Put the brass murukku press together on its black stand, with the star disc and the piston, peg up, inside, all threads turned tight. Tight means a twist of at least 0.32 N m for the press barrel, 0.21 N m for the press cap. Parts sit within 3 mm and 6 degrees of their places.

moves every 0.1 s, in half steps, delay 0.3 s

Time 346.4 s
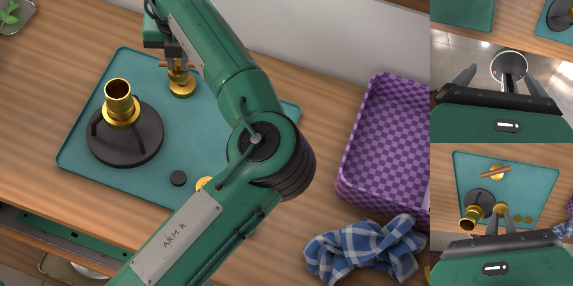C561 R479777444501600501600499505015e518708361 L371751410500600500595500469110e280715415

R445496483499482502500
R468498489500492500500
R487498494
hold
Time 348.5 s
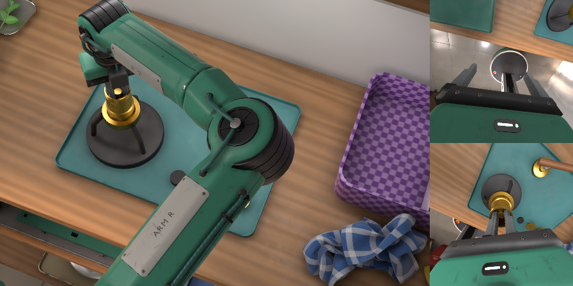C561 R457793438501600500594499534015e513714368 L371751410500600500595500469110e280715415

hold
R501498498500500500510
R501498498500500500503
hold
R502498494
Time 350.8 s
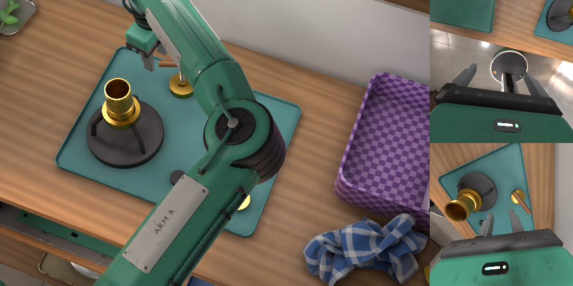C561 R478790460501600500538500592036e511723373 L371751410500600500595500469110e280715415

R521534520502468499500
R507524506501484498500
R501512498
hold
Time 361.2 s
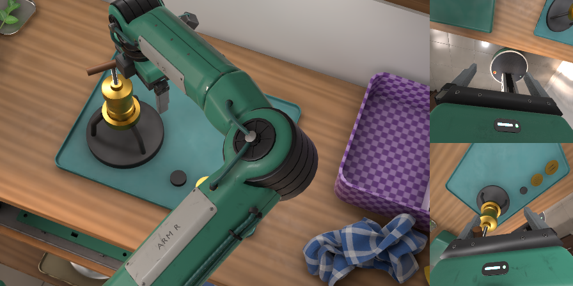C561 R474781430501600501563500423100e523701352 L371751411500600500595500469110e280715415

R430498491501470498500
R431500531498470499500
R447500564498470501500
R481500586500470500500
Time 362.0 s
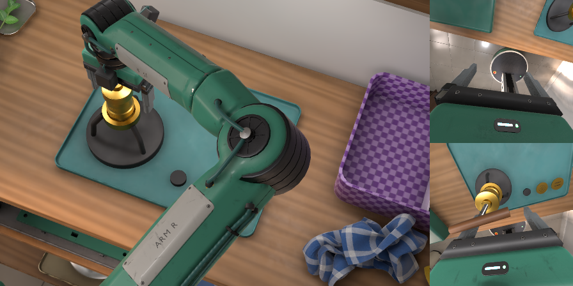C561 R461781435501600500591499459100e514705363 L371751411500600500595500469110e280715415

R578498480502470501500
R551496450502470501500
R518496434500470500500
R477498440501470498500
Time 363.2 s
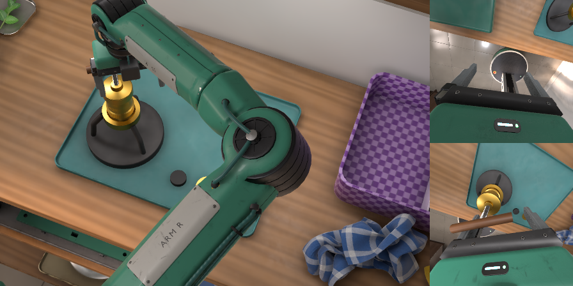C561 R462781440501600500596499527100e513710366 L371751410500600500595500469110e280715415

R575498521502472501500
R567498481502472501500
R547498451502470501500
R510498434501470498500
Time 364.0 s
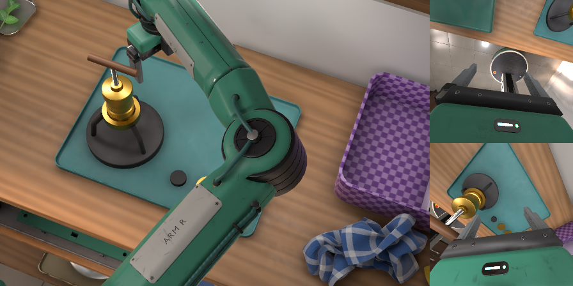C561 R476781444501600501574499567100e520714362 L371751410500600500595500469110e280715415

R418498550499470502500e431510562
R446500574499472502500
R482500586500472500500
R521502576500470500500
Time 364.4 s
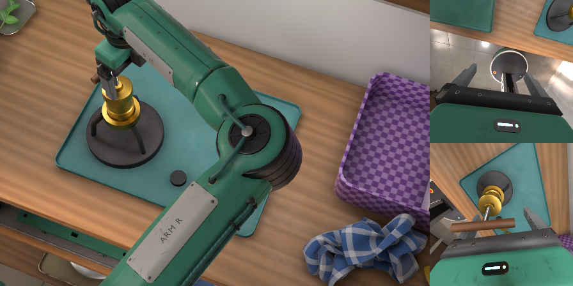C561 R459781444501600501556499583100e510713370 L371751410500600500595500469110e280715415

R552500554502470501500
R567498514502472501500
R565498476502470501500
R542498445502470501500
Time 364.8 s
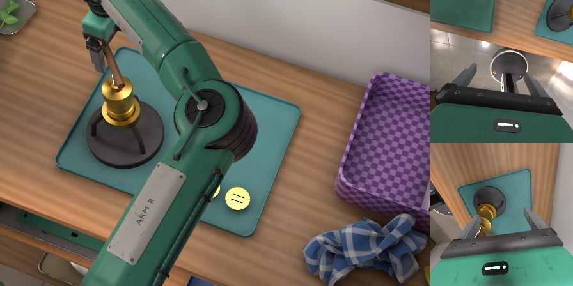C561 R457782460501600500536500593100e501719378 L371751411500600500595500469110e280715415

R512498425501470498500
R469498423501470498500e531486471
R438496433500470500500e509486488
R426498459498474501500e487496509
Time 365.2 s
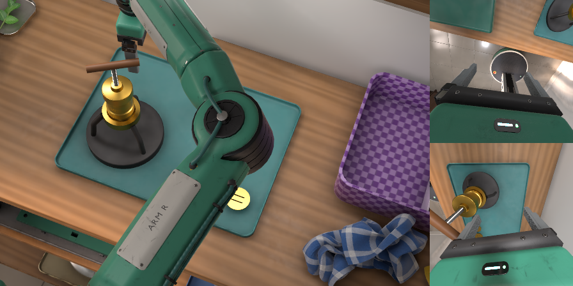C561 R468782454501600501514499599099e512718370 L371751410500600500595500469110e280715415

R430498485498480501500e471500523
R444500501500484500500
R465498505500490500500
R501498488500496500500
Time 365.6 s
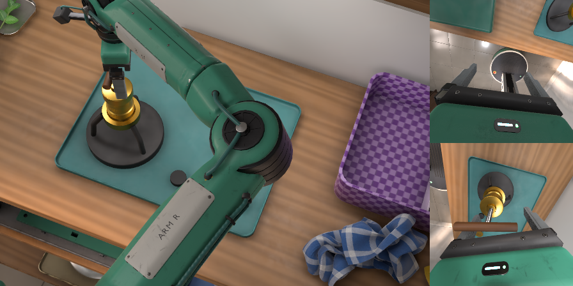C561 R455782443501600501493500600100e511716370 L371751410500600500595500469110e280715415

R531498471
R540498469
R532498476 L503498497
R516498486
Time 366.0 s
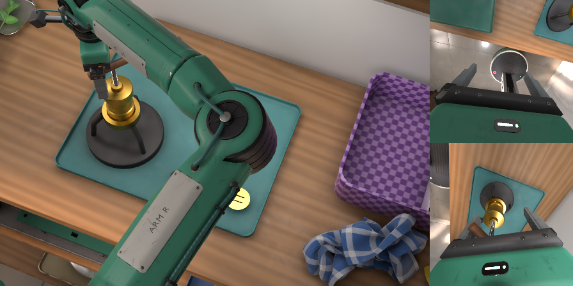C561 R451782442501600501486500599100e512716370 L371751411500600500595500469110e280715415

hold
hold
hold
R501498498500500500460
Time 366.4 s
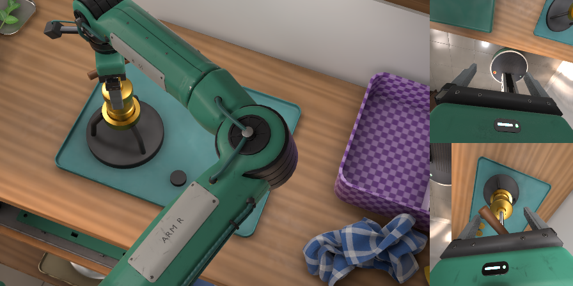C561 R456782438501600501487499599100e516716367 L371751410500600500595500469110e280715415

R501498498500500500460
R501498498500500500460
R501498498500500500460
R501498496500500500460
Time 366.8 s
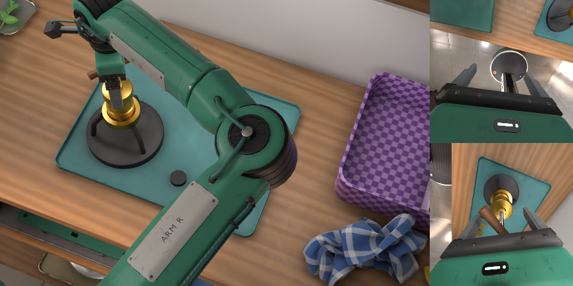C561 R456782438501600501487500599076e515716367 L371751411500600500595500469110e280715415

hold
R499498498
hold
R499498498500506500500
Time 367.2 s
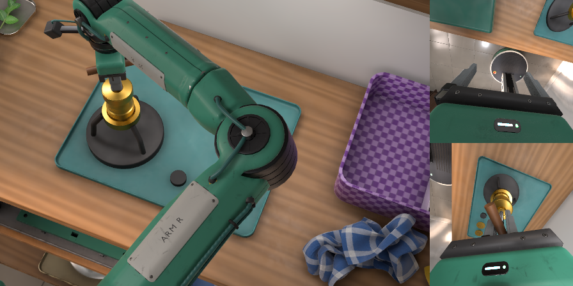C561 R457782438501600500487500599014e516716367 L371751411500600500595500469110e280715415

R499498498500542500500
R499498498502580501500e494486500
R499498498502598501500
R499498498500598500500
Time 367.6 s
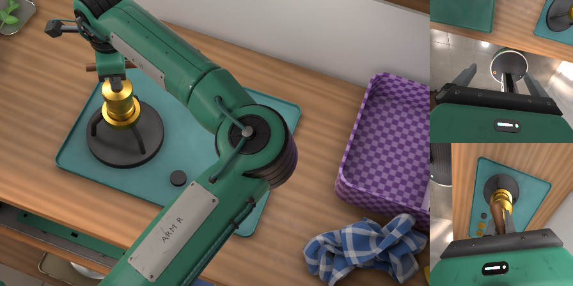C561 R457782438501600500500500600014e515716367 L371751410500600500595500469110e280715415

R499498498500580500500
R499498498500562500500e494488500
R499498498500544500500
R501500498500528500500
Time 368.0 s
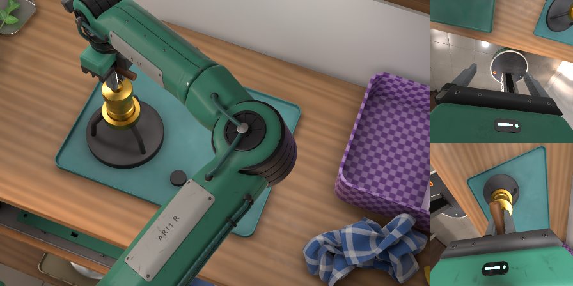C561 R456782438501600500563499578014e514712366 L371751410500600500595500469110e280715415

hold
R501500498500508500500
hold
hold
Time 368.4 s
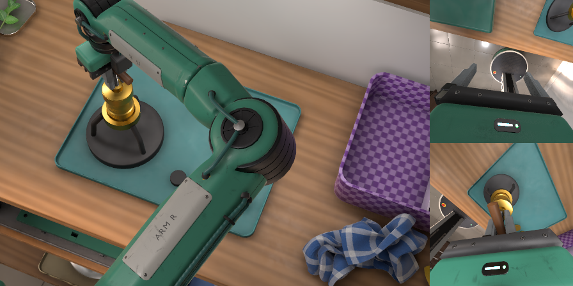C561 R456782438501600500577499563015e514711366 L371751410500600500595500469110e280715415

R501500498500506500540
R501500498500506500540
R501500498500504500540
R501500498500504500540
R501500498500506500540
R501498498500504500540
R501496498502502501525
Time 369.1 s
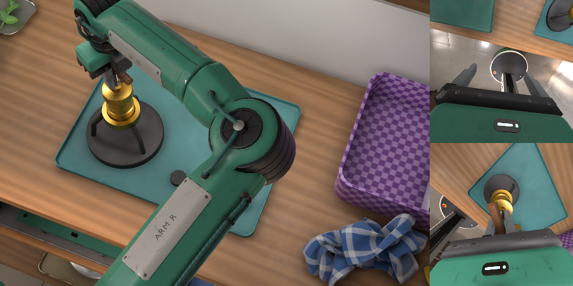C561 R456782438501600500578499563026e514711366 L371751410500600500595500469110e280715415

hold
hold
hold
hold
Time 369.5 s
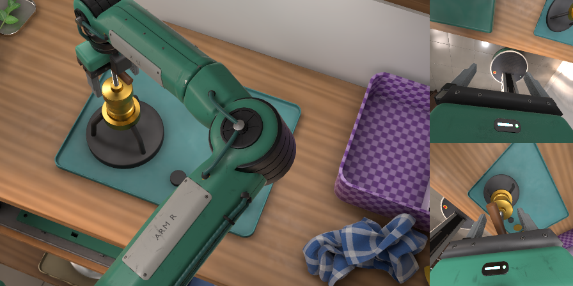C561 R456782438500600501579499561072e514711366 L371751410500600500595500469110e280715415

hold
R511498482
R523498463
R542498437
R556498416
R552494400e561490421
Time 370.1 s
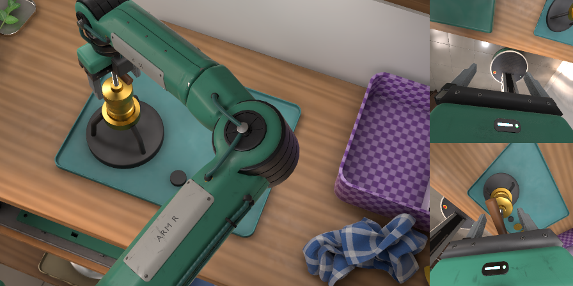C561 R459782435501600501579499561072e517710363 L371751411500600500595500469110e280715415

R539488397
R514484402499500498500
R492484415
R485484442
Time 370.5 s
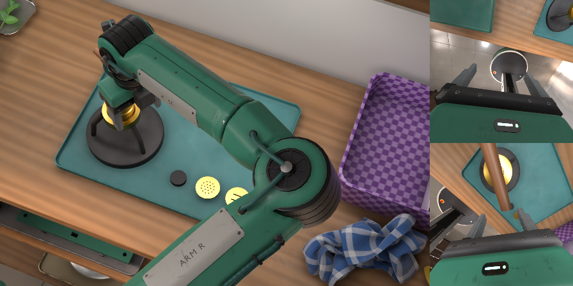C561 R469781415500600501579499561072e531709346 L371751410500600500595500469110e280715415

R489490464
R497494481
hold
R499498498
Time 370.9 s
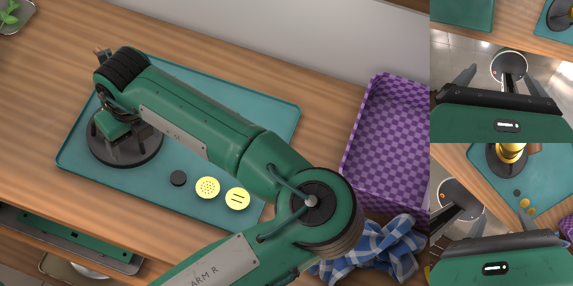C561 R468778401501600501579498561072e534707338 L371751410500600500595500469110e280715415

hold
hold
hold
hold
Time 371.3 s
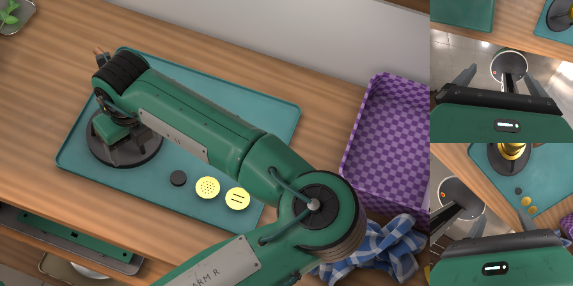C561 R468778401501600501579499561072e535707338 L371751411500600500595500469110e280715415

hold
hold
hold
hold
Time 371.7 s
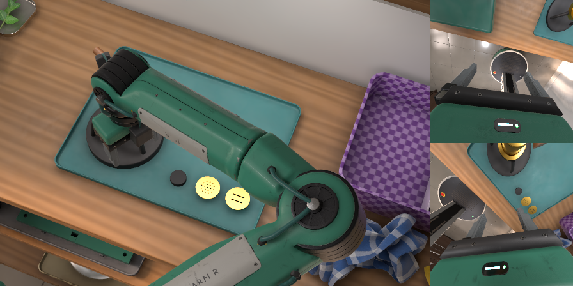C561 R468778401501600500579499561072e535707338 L371751410500600500595500469110e280715415

hold
hold
hold
hold
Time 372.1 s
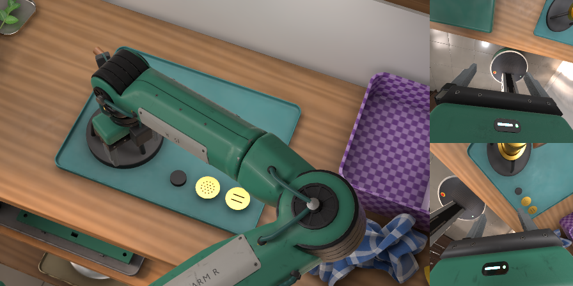C561 R468778401501600500579499561072e535707338 L371751410500600500595500469110e280715415

done
